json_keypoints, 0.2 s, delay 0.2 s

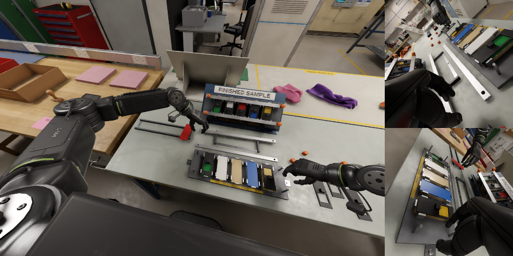R 349 -302 941, 0 0 -100, 49 87 0, 14, tips 13 21 104, 13 58 105, 6 36 62, -8 34 55, -18 33 50. L 492 70 938, 1 -3 -100, -2 100 -3, 27, tips 13 -19 105, 20 -59 105, 5 -59 105, -8 -33 55, -18 -33 50. Base. Camera 127 15 1426, 60 14 -79, 22 -97 0
{"right": {"points": [348.4, -301.9, 1060.8, 340.4, -316.2, 940.8, 356.6, -286.9, 940.9], "thumb": [12.7, 21.1, 104.2], "index": [12.5, 58.0, 105.4], "middle": [5.5, 36.4, 61.8], "ring": [-8.1, 33.6, 55.1], "little": [-18.1, 33.2, 49.9]}, "left": {"points": [490.9, 74.2, 1058.1, 491.0, 93.7, 937.3, 492.2, 46.3, 939.0], "thumb": [12.5, -19.4, 104.7], "index": [20.2, -59.3, 105.4], "middle": [5.3, -59.4, 105.1], "ring": [-8.3, -33.4, 55.3], "little": [-18.0, -33.2, 50.0]}, "base": [0.0, 0.0, 0.000]}

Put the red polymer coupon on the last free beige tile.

{"right": {"points": [348.0, -302.0, 1060.7, 340.1, -316.1, 940.7, 356.1, -287.3, 940.8], "thumb": [12.8, 21.2, 104.2], "index": [12.2, 57.0, 105.4], "middle": [5.5, 36.6, 62.1], "ring": [-8.1, 33.7, 54.5], "little": [-18.0, 33.2, 50.0]}, "left": {"points": [495.8, 103.4, 1061.0, 497.6, 133.9, 940.4, 493.7, 68.6, 941.6], "thumb": [12.5, -8.3, 104.7], "index": [20.2, -70.3, 105.4], "middle": [5.3, -70.5, 105.1], "ring": [-8.3, -33.5, 54.9], "little": [-17.8, -33.2, 50.1]}, "base": [0.0, 0.1, 0.000]}
